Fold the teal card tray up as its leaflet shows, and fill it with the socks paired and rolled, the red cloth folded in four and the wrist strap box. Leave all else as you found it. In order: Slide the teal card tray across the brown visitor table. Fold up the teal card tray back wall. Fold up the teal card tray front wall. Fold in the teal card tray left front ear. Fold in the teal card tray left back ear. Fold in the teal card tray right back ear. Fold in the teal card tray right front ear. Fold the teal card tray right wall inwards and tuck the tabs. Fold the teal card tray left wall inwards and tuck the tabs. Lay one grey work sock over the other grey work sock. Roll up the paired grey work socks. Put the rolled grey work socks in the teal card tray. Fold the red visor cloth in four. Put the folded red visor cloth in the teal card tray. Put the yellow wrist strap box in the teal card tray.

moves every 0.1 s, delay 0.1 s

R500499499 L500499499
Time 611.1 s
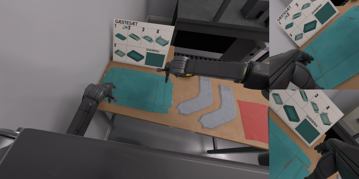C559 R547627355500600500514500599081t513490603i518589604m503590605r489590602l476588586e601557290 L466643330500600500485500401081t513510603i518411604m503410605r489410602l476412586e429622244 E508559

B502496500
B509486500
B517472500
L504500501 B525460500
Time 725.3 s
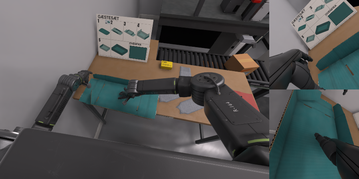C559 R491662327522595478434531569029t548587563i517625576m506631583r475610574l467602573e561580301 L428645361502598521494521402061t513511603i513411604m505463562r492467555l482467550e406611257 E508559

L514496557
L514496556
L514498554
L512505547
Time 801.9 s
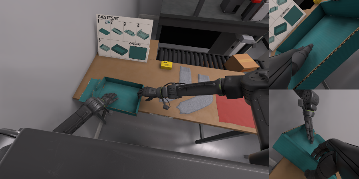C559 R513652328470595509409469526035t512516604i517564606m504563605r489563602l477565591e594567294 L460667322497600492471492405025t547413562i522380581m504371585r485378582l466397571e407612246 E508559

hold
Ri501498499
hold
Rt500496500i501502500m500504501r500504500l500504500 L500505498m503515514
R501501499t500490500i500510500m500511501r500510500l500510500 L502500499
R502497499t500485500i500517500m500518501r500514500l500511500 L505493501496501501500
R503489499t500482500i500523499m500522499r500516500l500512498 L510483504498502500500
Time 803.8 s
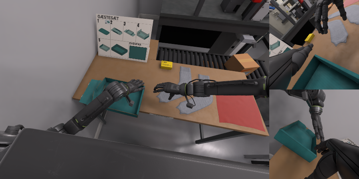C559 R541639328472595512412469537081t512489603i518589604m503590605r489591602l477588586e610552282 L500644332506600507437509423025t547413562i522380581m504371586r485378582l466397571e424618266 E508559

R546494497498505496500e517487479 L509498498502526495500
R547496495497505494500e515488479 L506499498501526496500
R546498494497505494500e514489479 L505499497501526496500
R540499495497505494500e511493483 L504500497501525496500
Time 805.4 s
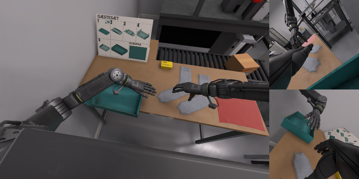C559 R566638326482598510414479547081t512489603i518589604m503590605r489591602l477588586e619544270 L509643329523597495404523517025t547413562i522380581m504371586r485378582l466397571e420605289 E508559

hold
hold
hold
hold
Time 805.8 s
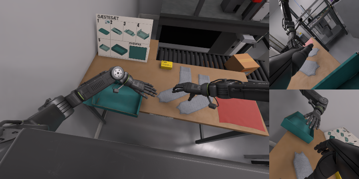C559 R566638326482598510414479546081t512489603i518589604m503590605r489591602l477588586e619545270 L509643329524597494406525524025t547413562i522380581m504371586r485378582l466397571e422604291 E508559

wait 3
R499499499 L499499499
hold
hold
Lt502502501i500501502
R499499499 Lt516516510i499508509m500505506r500502502
Lt518540525i497515514m500518513r502509509l502502503
Lt501564538i496523518m500526517r503519515l505507508
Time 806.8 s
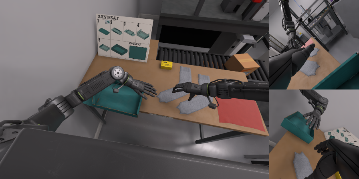C559 R566638326482598510414479546081t512489603i518589604m503590605r489591602l477588586e619544270 L509643329524597494406525524028t555420567i522383586m504374588r485379583l466397571e422604291 E508559

Lt464577534i496523514m500533513r503523516l508513513
Lt451562519i498517509m500523507r502517510l508513512
Lt463539505r502514506l505509507
Lt483519498i500504502r501509503
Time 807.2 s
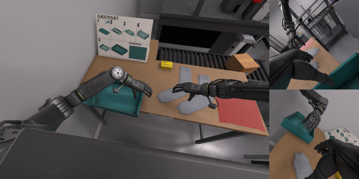C559 R566638326482598510414479546081t512489603i518589604m503590605r489591602l477588586e619544270 L509643329524597494406525524078t526499606i518408603m504408605r489402600l475410584e422604291 E508559

Lt494508498l501501501
R499499499 Lt494503499
L499500498t496494501i500508501m500505500r500506500l501503502
L499502498t497494501i500505501
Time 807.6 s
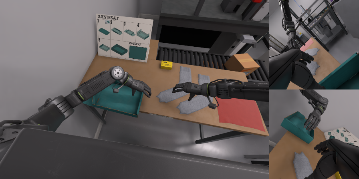C559 R566638326482598510414479547081t512489603i518589604m503590605r489591602l477588586e619544270 L509643329524597494406525524081t514510603i518411604m504410605r489410602l476412586e422604291 E508559

L499504497500500501500t499496501i500505501m500505500r500505500
L500506497t500494500i500505500m500505500r500505500l500504502
L500507496t500495500m500505500r500505500
L500508496501501501500m500505500r500505500l500503502
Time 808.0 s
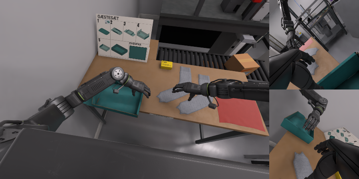C559 R566638326482598510414479547081t512489603i518589604m503590605r489591602l477588586e619544270 L509644329523597494406524524075t513504605i518418606m504416605r489416602l476416588e422605291 E508559

L500509496t500496500i500504500m500505500r500505500l500502501
L500509496t500495500i500505500m500505500r500505500l501503501
L500509496m500505500r500505500l501505502
L500509496t500496500i500504500m499505500r500505500
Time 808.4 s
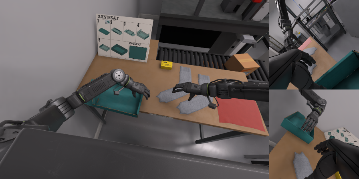C559 R566638326482598510414479546081t512489603i518589604m503590605r489591602l477588586e619544270 L509647327522597494406523525060t513497605i518425605m504423605r490424602l477421590e423605290 E508559

L500510497500500501500t500496500i500505500m499505500r500505500l500505501
L499510497t500496500m500505500r500505500l500504501
L499510498t500496500i500505500m500505500r500505500l500505500
L499509498t500496500i500505500m500505500r500505500l500505500
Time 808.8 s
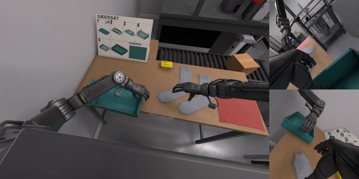C559 R566638326482598510414479547081t512489603i518589604m503590605r489591602l477588586e619544270 L510650327522597494406522525051t513493605i518430605m503428605r490429602l477426592e423606289 E508559

L499509499t500496500i500505500m500505500r500505500l500505500
L499509499t500496500i500505500m500505500r500505500l500505500
L499510499501500501500t500496500i500505500m500505500r500505500l500505500
L499510499t500496500i500505500m500505500r500505500l500505500
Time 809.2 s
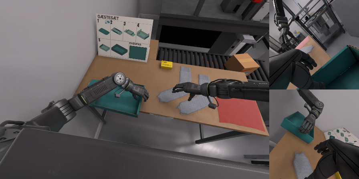C559 R566638326482598510414479547081t512489603i518589604m503590605r489591602l477588586e619544270 L509653327521598494406522525040t513488605i517436605m503435605r490436602l477433592e424607289 E508559

L499510499t500496500i500505500m500505500r500505500l500505500
L499509499t500496500i500505500m500505500r500505500l500505500
L499508499t500495500i500505500m500505500r500505500l500505500
L499507499t500495500i500505500m500505500r500505500l500505500
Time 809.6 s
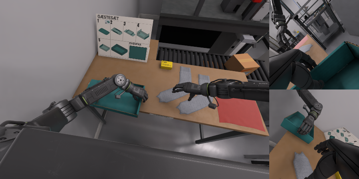C559 R566638326482598510414479547081t512489603i518589604m503590605r489591602l477588586e619544270 L509656327520598495405521525029t513484605i517442605m503441605r490442602l477439592e425607288 E508559

Lt500495500i500506500m500505500r500505500l500505500
Lt500495500i500506500m500505500r500505500l500505500
Lt500495500i500506500m500505500r500505500l500505500
Lt500495500i500506500m500505500r500505500l500505500
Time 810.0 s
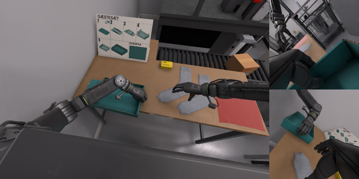C559 R566638326482598510414479547081t512489603i518589604m503590605r489591602l477588586e619544270 L509658327520598495405521525017t513478605i517449606m503447605r490448602l477446592e425608288 E508559

Lt500495500i500506500m500505500r500505500l500505500
Lt500494500i500507500m500505500r500505500l500505500
L499500500t499494500i500501499m500505500r500505500l500505500
Lt500499500m500505500r500501500l500504500
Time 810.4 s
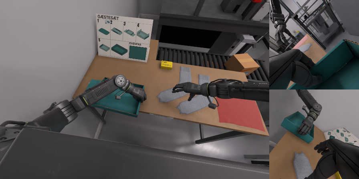C559 R566638326482598510414479547081t512489603i518589604m503590605r489591602l477588586e619544270 L509658327520598495405521525008t513474605i518454606m503452605r490452602l477451592e425608288 E508559

Lt500489497i500507498m500502499r500502499l501501500
Lt503473489i499516495m501505497r500504498l501502499
Lt505461478i498523489m501509494r501505498l501503499
Lt506459475i496524487m501510494r501506498
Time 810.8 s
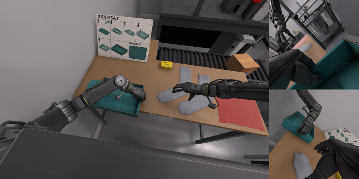C559 R566638326482598510414479547081t512489603i518589604m503590605r489591602l477588586e619544270 L509658327520598495405521525005t513473605i521456606m504455605r489454602l477453592e425608288 E508559

Lt506458474i494525486m500512494
L501500502500498500500i496526486
L503500509500495500500l501503499
L505499519500491500500
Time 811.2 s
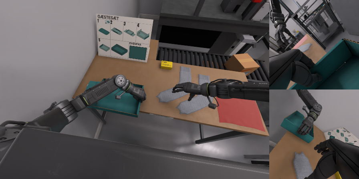C559 R566638326482598510414479546081t512489603i518589604m503590605r489591602l477588586e619544270 L509658327520598495405521525003t514471605i518455606m505455605r490455602l477454592e426608288 E508559

L507499529500486500500
L509499537500483500500
L509500541500481499500
L509499542500480499500
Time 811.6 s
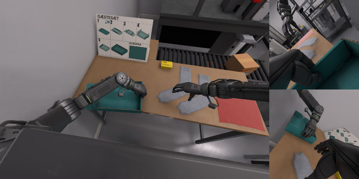C559 R566638326482598510414479547081t512489603i518589604m503590605r489591602l477588586e619544270 L511658334520598497403520514003t514471605i518455606m505456605r490456602l477455591e429608290 E508559

L507500542500480499500
L506499541500479499500
L504499541501479500500
L503499539501479500500
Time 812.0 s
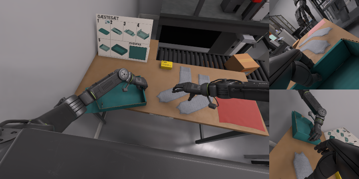C559 R566638326482598510414479547081t512489603i518589604m503590605r489591602l477588586e619544270 L514658349520598501402520491003t514471605i518455606m505456605r490456602l477455591e434607293 E508559

L501499538501479500500
L500499537501479499500
L499499535501479499500
L498499534501479499500
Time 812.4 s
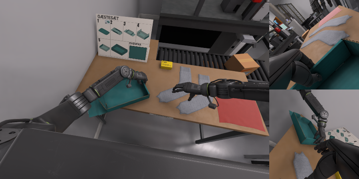C559 R566638326482598510414479547081t512489603i518589604m503590605r489591602l477588586e619544270 L515658361519598505406520471003t514471605i518455606m505456605r490456602l477455591e439605296 E508559

L496499533501479499500
L495499531501479500500
L494499530501480500500t504459475i497527485r501504498l502501500
L493499528501480500500
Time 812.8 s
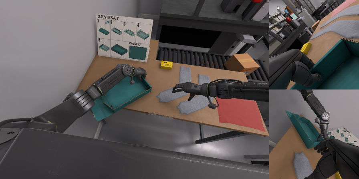C559 R566638326482598510414479547081t512489603i518589604m503590605r489591602l477588586e619544270 L514658371518598509415520452003t514472605i518455606m505456605r490456602l477455591e443604298 E508559

L492500526501480499500
L491500525501479499500
L489499523501479500500
L488499521501479500500
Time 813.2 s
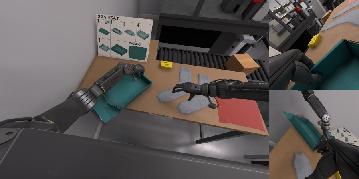C559 R566638326482598510414479546081t512489603i518589604m503590605r489591602l477588586e619544270 L511658379516598513426520435003t513472605i518456606m505456605r490456602l478455592e446603299 E508559

L487499519501479500500
L486500518501479500500
L486500516501479500500r500504498l500501499
L486500513501481500500
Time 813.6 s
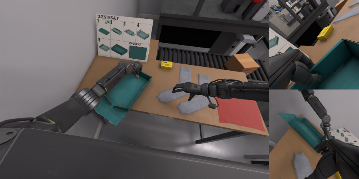C559 R566638326482598510414479547081t512489603i518589604m503590605r489591602l477588586e619544269 L508658386512598516442520421003t513472605i518456606m505456605r490456602l478455592e449603299 E508559

L488500509501484500500
L491500506501489500500
L494500503501493500500
hold
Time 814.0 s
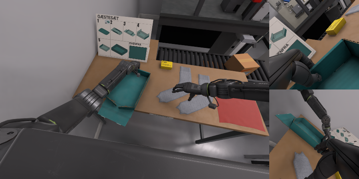C559 R566638326482598510414479547081t512489603i518589604m503590605r489591602l477588586e619544269 L505658389509598518455520413003t513472605i518456606m505456605r490456602l477454591e452604298 E508559

hold
hold
hold
L498498498501498499500t504467484i498521490m500509495r501504499l500501500
L498495497t501488496i499507497m500503498r500501500l500501500e496502498
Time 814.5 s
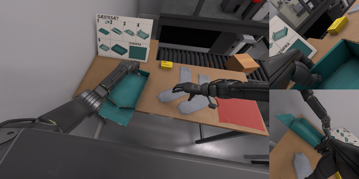C559 R566638326482598510414479547081t512489603i518589604m503590605r489591602l477588586e619544270 L504658389509598518456520412003t513472605i518456606m505456605r490456602l477454591e452604298 E508559

L497488497503496498500t500501500i500499500m500499500r500499500l500499500e493505495
L497482496505496498500t500501500i500499500
L497479494506496497500t500501500i500498500m500498500r500498500l500498500
L496479490506497497500t500501500i500498500m500498500r500497500l500497500
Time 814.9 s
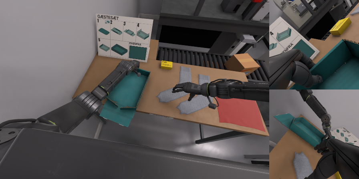C559 R566638325482598510414479546081t512489603i518589604m503590605r489591602l477588586e619544269 L504655388510597521460523411008t513475605i518454606m505454605r490454602l477453592e450605296 E508559

L495482487506498497500t500503499i500493499m500494500r500494500l500494500
L494488484505499498500t500508499i500487500m499489500r500490500l499490500
L494496484t500511499i500485499m499487500r500485500l500486500
L495502487t499507500m499489500l499488500
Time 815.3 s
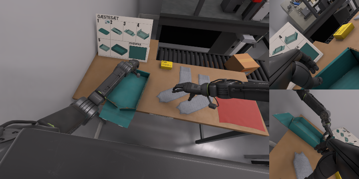C559 R566638326482598510414479547081t512489603i518589604m503590605r489591602l477588586e619544269 L503650385512595527463530412021t513479604i518445606m505446605r490446602l477445592e447609292 E508559

L496506491i500495499r500493500l500492500
L497508495l500497500
L498509498
L499509499
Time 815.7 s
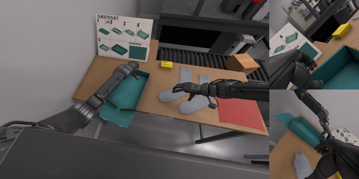C559 R566638326482598510414479547081t512489603i518589604m503590605r489591602l477588586e619544270 L502651383512595528463530412034t512485605i518437605m504438605r489437602l477435592e445612288 E508559

L499507499
L499505499m499500500
L499504498
hold
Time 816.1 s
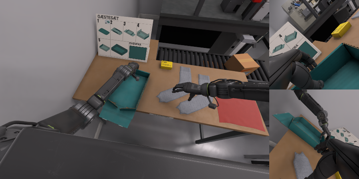C559 R566638326482598510414479546081t512489603i518589604m503590605r489591602l477588586e619544270 L502653383512595528463531413036t512485605i518436605m504436605r489437602l477435592e445612288 E508559

Li500502501
L499503499m500502500
Li500503501
Li500503500
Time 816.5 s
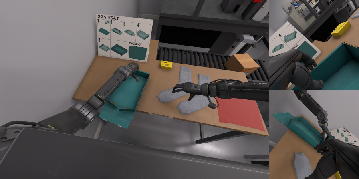C559 R566638326482598510414479547081t512489603i518589604m503590605r489591602l477588586e619544270 L502654383512595528463531413036t512485605i518436606m503436605r489437602l477435592e445612288 E508559

L499498499501500499500i500500499
L500495498503499499500
L501492498506498497500
L501489498508498496500
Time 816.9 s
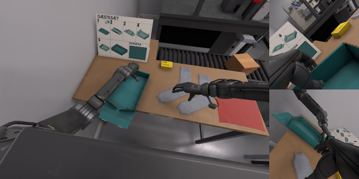C559 R566638326482598510414479546081t512489603i518589604m503590605r489591602l477588586e619544269 L502654383512595529463531413034t512485605i518438605m503438605r489437602l477435592e445612288 E508559

L500487498510498496500
L498488496512499495500
L497492493512500495500
L495495491511500496500
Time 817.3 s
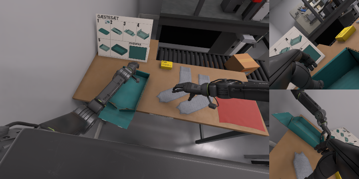C559 R566638326482598510414479547081t512489603i518589604m503590605r489591602l477588586e619544269 L502650382516591539466542416034t512485605i518437605m503438605r489437602l477435592e446614284 E508559

L495499490509500497500
L495503491507500497500
L496506493505500498500
L497507495
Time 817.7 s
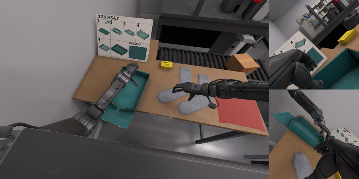C559 R566638326482598510414479546081t512489603i518589604m503590605r489591602l477588586e619544270 L501650380519586547468551420034t512485605i518437605m503438605r489437602l477435592e445617278 E508559

L498508497
L499507498
L499506499
L499506499
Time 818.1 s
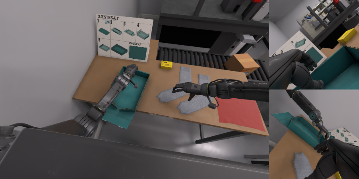C559 R566638326482598510414479547081t512489603i518589604m503590605r489591602l477588586e619544270 L501652380520585549468553421034t512485605i518437605m503438605r489437602l477435592e446618276 E508559

L499506499
L499505499
L499506499
hold
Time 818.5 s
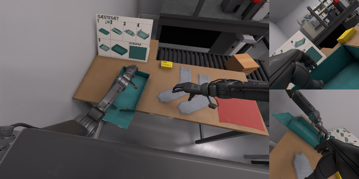C559 R566638326482598510414479546081t512489603i518589604m503590605r489591602l477588586e619544270 L501653380520585549468553422035t512485605i518437605m503436605r489437602l477435592e447618277 E508559

Lm501501500
Lm501502500
hold
Lm501503501
hold
Li500501501m501504501
